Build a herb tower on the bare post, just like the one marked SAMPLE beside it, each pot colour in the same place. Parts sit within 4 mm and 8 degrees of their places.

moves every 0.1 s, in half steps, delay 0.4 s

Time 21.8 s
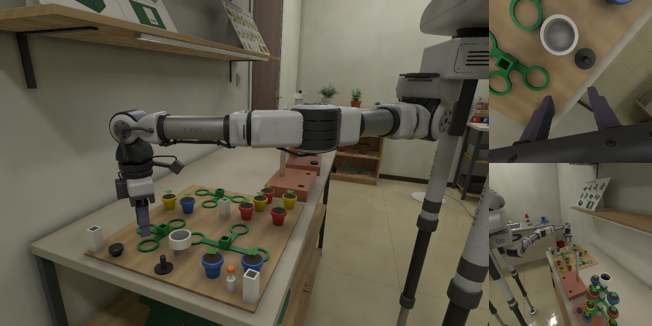C517 R442581391500600500544500410048e532521383

B512515489
B506508494
hold
hold
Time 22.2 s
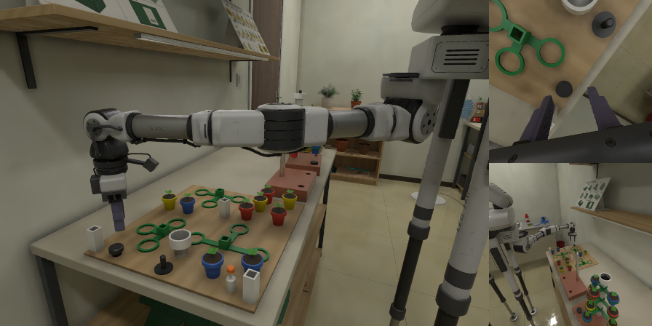C517 R426581397500600500538500407048e514521382

hold
hold
hold
hold
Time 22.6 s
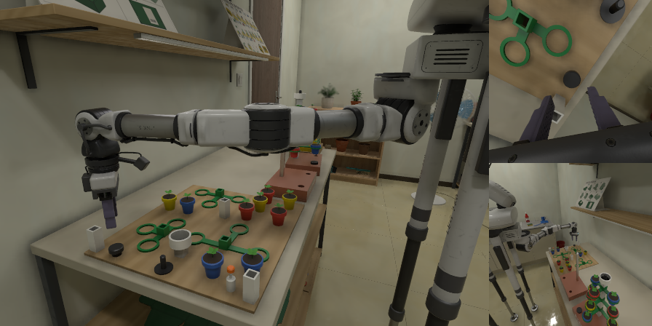C517 R422581399500600500536500407048e512521383

R498520497
R496544495500498500500
R499570496
R500578497
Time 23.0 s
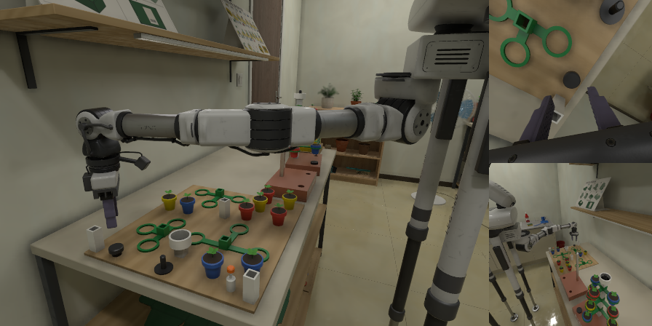C517 R423581398500600500536500407048e512521383

R499572498
R500558500
R500532500
R500510500501500502500
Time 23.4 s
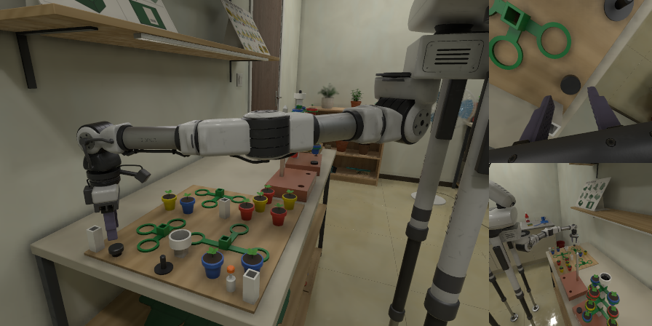C517 R422590398500600500537500407048e511524383

hold
hold
R500500500500500500478
hold
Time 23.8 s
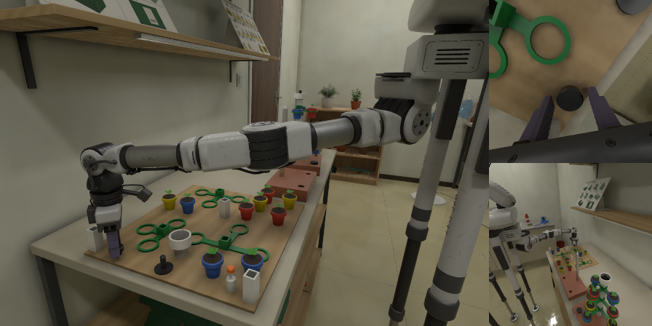C517 R422600398500600500537500407048e511530385

hold
hold
hold
hold
R500496500
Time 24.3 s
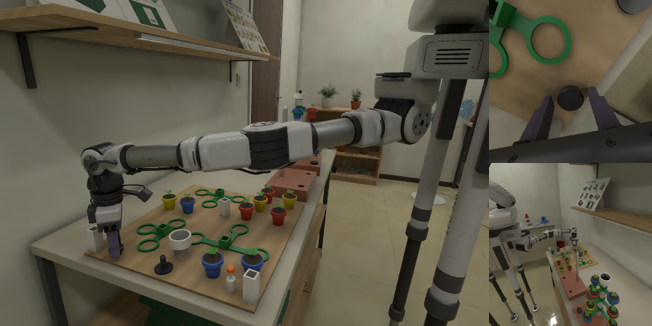C517 R422600398499600500537501407043e511530384

R500474500
R504450502
R525436517
R548438534
R570450551
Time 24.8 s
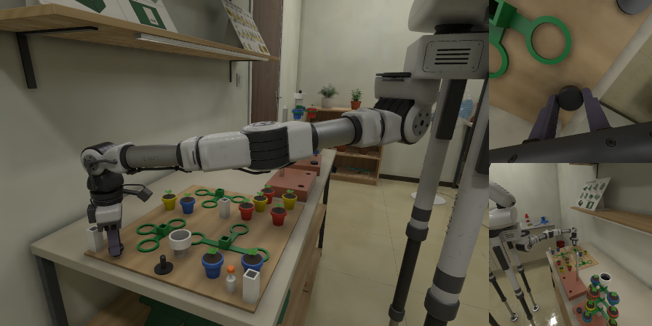C517 R422600398499600500537501407033e511530384

R583464558
R592478564
R593484565
R593488568
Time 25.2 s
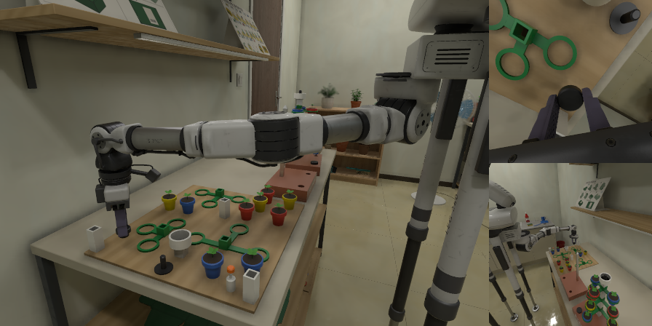C517 R428587402499600500537500407033e514524377

R592490567
R593494565
R593496565
R593496568
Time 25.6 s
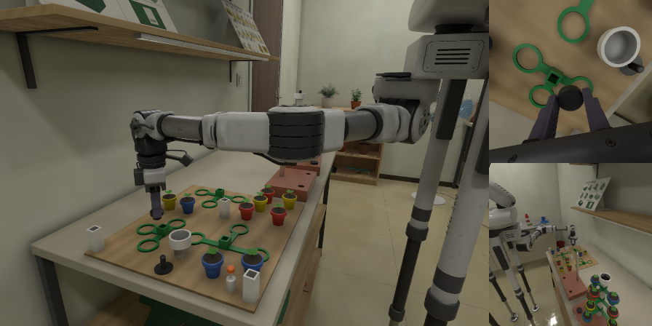C517 R447583415499600500537500407033e522520365

R593496568e502502499
R593496568
R593498565
R593496565
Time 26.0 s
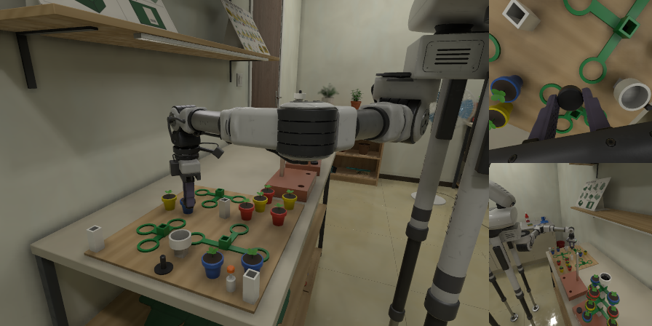C517 R466582428499600500537500407033e526518360

R593498565
R592500567
R592500567
R592500567
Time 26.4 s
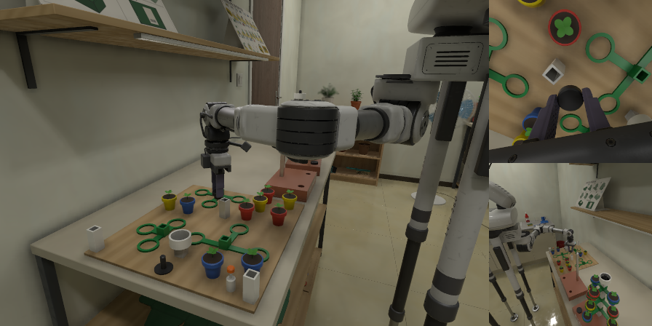C517 R484581441499600500537500407033e526517360

R592498564e468504548
R592500564502498499500
R593500565
R593502565
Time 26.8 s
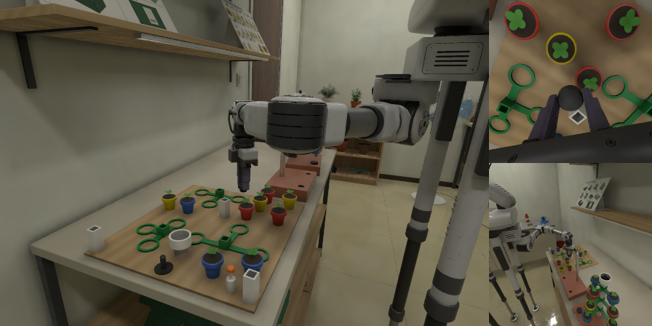C517 R503581454499600500537500407033e522516365

R590502565
R592504564
R592508564
R590514565
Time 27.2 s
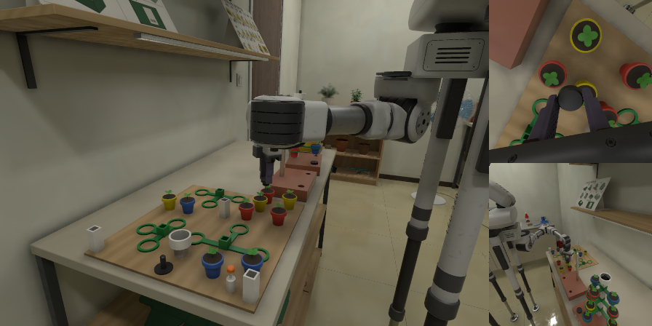C517 R522581467500600500538501407033e515517375

R585518561
R571522549
R553522535
R527516520
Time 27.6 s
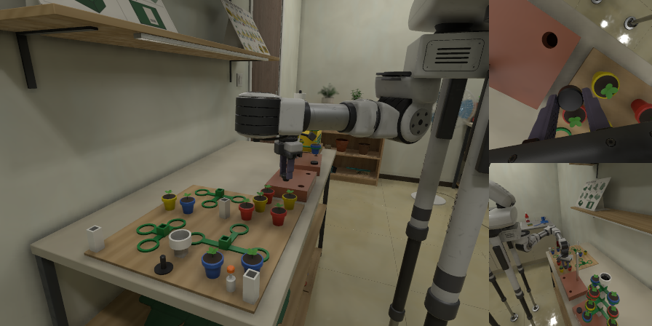C517 R541582480500600500538500407033e508516394

R510506507
hold
hold
R500518500
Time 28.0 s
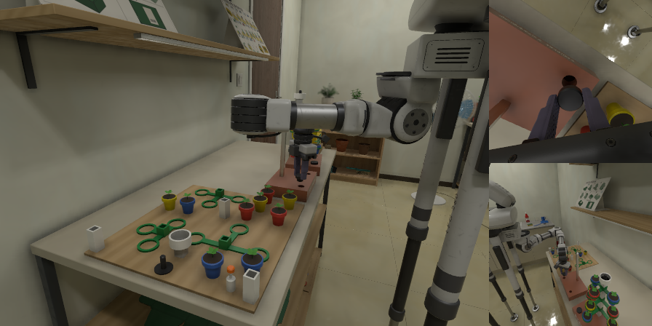C517 R554586489500600500538500407033e505519413

R502536499499500498500
R502540499
R502530499e500524500
R500516500
hold
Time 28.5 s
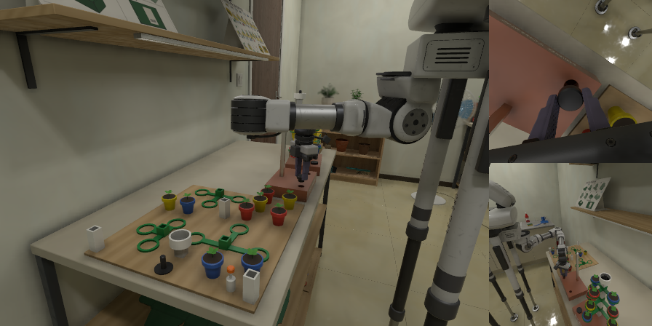C517 R555587490500600501538501407033e505520415

hold
R500500500
R500502500500498500500
R500500500500486500500
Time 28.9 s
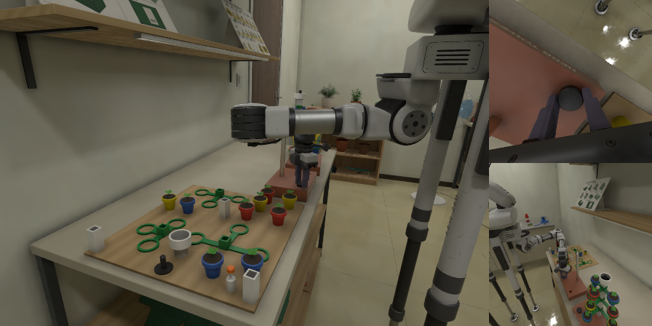C517 R555594490501600500538500407033e505524415

R500500500500472500500
R500500500500464500500
R500500500500462500500
R500500500500464500500
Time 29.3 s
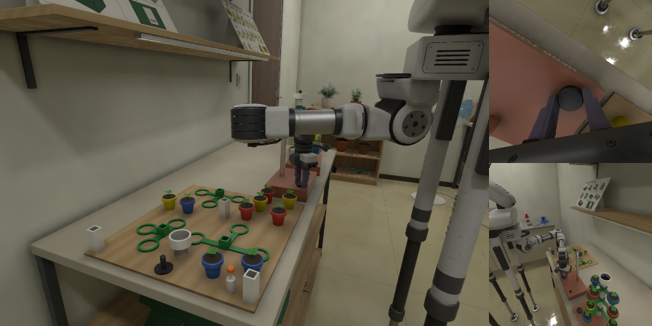C517 R555594490501600500539500408033e505524415

R500500500500464500500
R500500500500464500500
R500500500500462500500
R499500498500462500500
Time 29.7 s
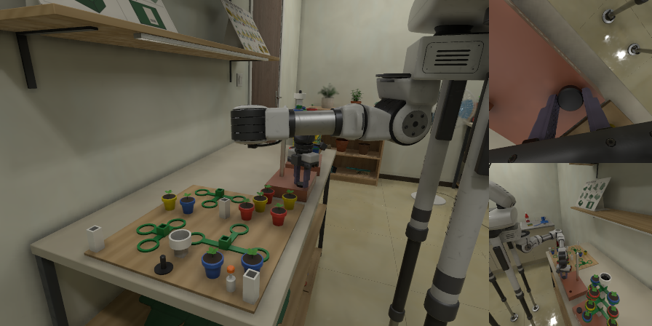C517 R555594490501600500563500422033e505525415

R499500498500464500500
R500500500500464500500
R500500500500466500500
R500500500500478500500
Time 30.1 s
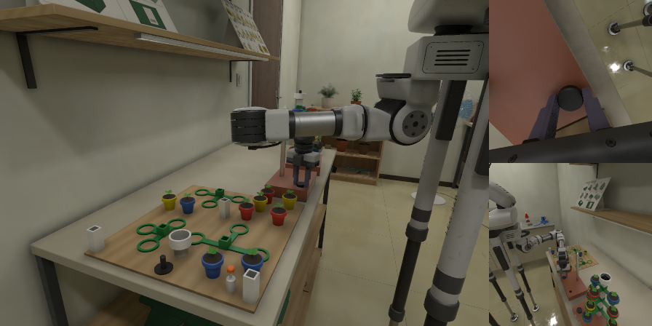C517 R555594490501600500579500439033e505526414

R500500500e500508497
hold
R500500500500500500500
R500500500500502500500
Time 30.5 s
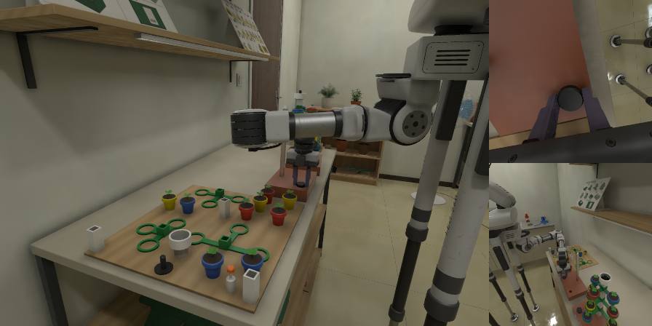C517 R555594490501600501592500460033e505527414

R500500500500514500500
R500500500500528500500
R500500500500536500500
R500500500500538500500
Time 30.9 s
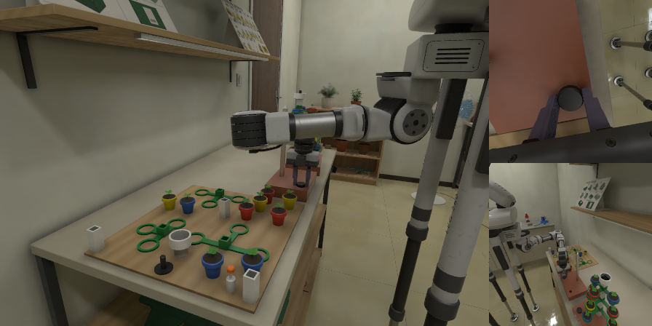C517 R555594490501600501592500461033e505528414

R500500500500538500500
R500500500500538500500
R500500500500536500500
R500500500500536500500
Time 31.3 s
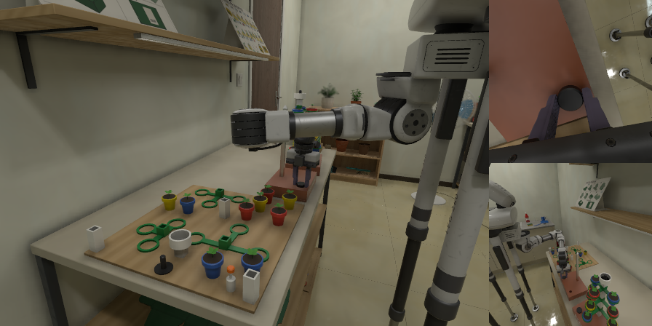C517 R555594490501600501583500444033e505527414

R500500500500536500500
R500500500500536500500
R501500502500536500500e500498503
R501500502500536500500
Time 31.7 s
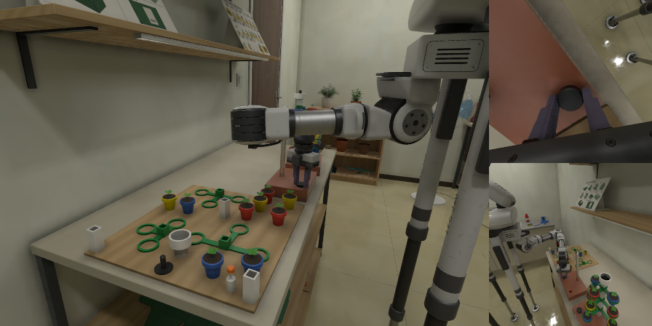C517 R555594490501600500566500424033e505525414

R500500500500538500500
R500500500500538500500
R500500500500536500500
R500500500500494500500
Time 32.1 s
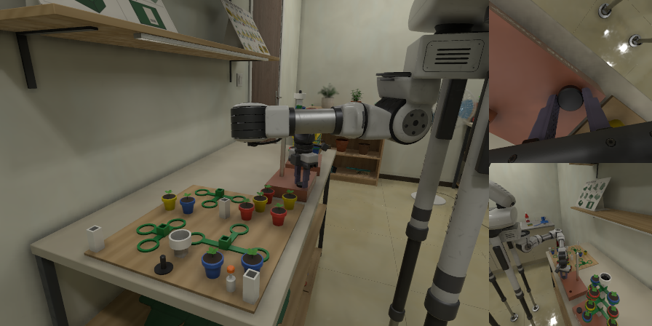C517 R555594490501600500544500410033e505524415

hold
hold
R500500500500496500500
hold
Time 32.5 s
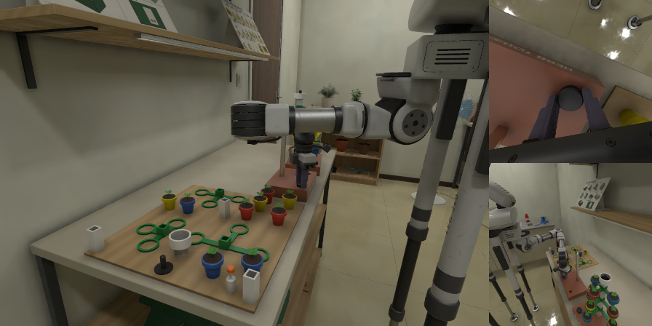C517 R555594490501600500521500402033e505523415

R500500500500500500500
R498502501500510500500
R498504501500522500500
R498506501500528500500
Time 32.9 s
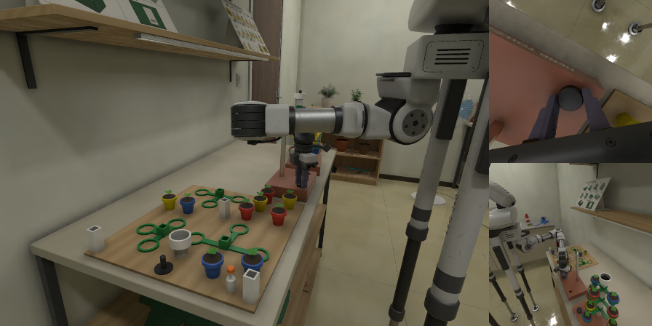C517 R555594490501600500531500405033e505523415

R500504500500528500504
R500498500500520500500
R500494500
hold
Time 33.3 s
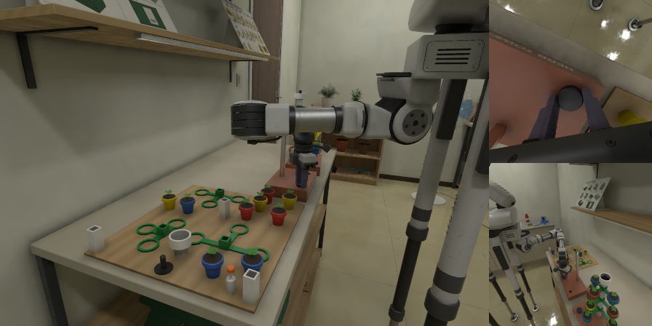C517 R555594490501600500523500403033e505523415

hold
hold
hold
R500500500500500500500
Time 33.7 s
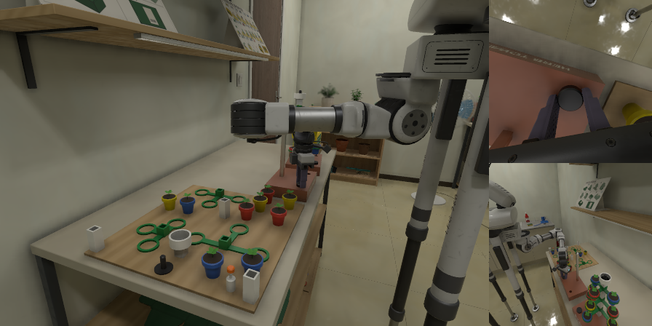C517 R555594490501600500513500401033e504522415

hold
hold
hold
R500500500500500500513
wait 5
R500496500
R500478500
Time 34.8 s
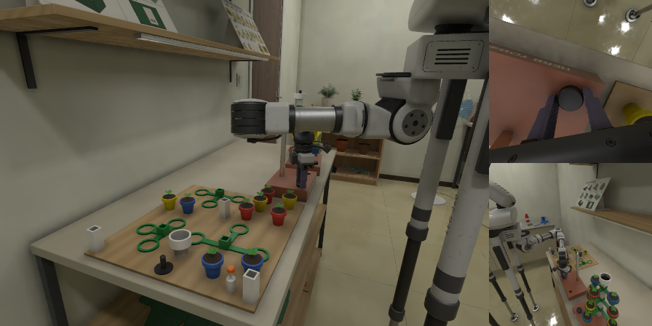C517 R555594490501600500513500401043e504522415

R498454497500498500500
R483446480502492496500
R465450459502490493500
R446462438501488492500
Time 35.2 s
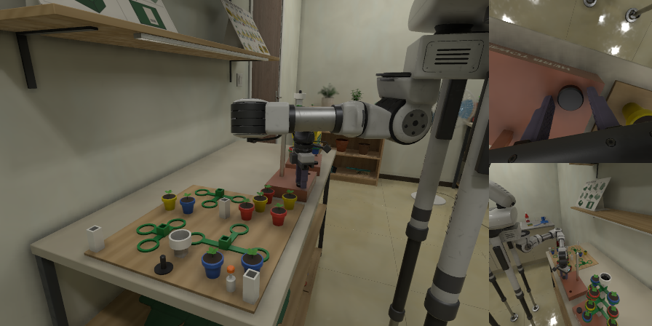C517 R555592490501600500513500401046e505521415

R437472425501488492500
R433482416502488489500e542508362
R433486413503490490500e553510369
R433490413501490492500e558510380
